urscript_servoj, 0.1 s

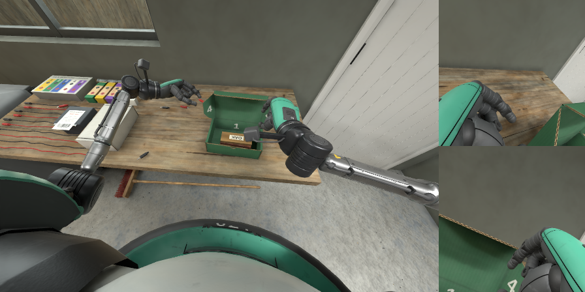R joints 48 55 -72 141 -9 -76 93, 440 -77 204, 54 23 -81, 84 -10 54, 17, tips 15 24 124, 15 69 126, 6 43 74, -10 40 66, -22 39 60. L joints 26 31 -8 85 86 -65 13, 552 168 160, -13 -86 -50, -99 14 1, 19, tips 15 -23 124, 15 -69 125, 7 -44 74, -10 -40 66, -21 -39 59. Torso joints 333. Base. Head 8 53. Camera 92 10 528, 56 8 -82, 14 -99 -1
servoj([0.8433, 0.9596, -1.2505, 2.4614, -0.1563, -1.3223, 1.6267]) # right
rq_move(210) # right
set_thumb([0.015, 0.024, 0.124]) # right
set_index([0.015, 0.069, 0.126]) # right
set_middle([0.006, 0.043, 0.074]) # right
set_ring([-0.010, 0.040, 0.066]) # right
set_little([-0.022, 0.039, 0.060]) # right
servoj([0.4563, 0.5344, -0.1395, 1.4791, 1.5080, -1.1298, 0.2185]) # left
rq_move(205) # left
set_thumb([0.015, -0.023, 0.124]) # left
set_index([0.015, -0.069, 0.125]) # left
set_middle([0.007, -0.044, 0.074]) # left
set_ring([-0.010, -0.040, 0.066]) # left
set_little([-0.021, -0.039, 0.059]) # left
set_torso([0.333])
set_base([0.000, 0.000, 0.0000])
set_head([0.1382, 0.9246])

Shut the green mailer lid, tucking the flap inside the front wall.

servoj([0.8220, 1.1785, -1.1512, 2.4545, 0.0479, -1.0168, 1.7235]) # right
rq_move(209) # right
set_little([-0.021, 0.039, 0.060]) # right
servoj([0.4443, 0.5336, -0.1397, 1.4958, 1.4953, -1.1122, 0.2370]) # left
rq_move(213) # left
set_thumb([0.015, -0.026, 0.124]) # left
set_index([0.015, -0.065, 0.125]) # left
set_middle([0.006, -0.044, 0.074]) # left
set_ring([-0.011, -0.040, 0.066]) # left
set_little([-0.021, -0.039, 0.060]) # left
set_base([0.000, 0.000, 0.0001])
